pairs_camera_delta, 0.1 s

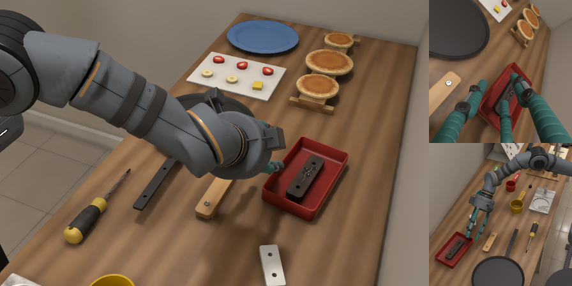R 98 16 819, 39 7 92, 32 -94 -7, 51. Camera 647, 1 -76 -65

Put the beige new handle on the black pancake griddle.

position x=-54 y=+9 z=-6 rotation rx=+0.9 ry=-2.4 rz=-1.8
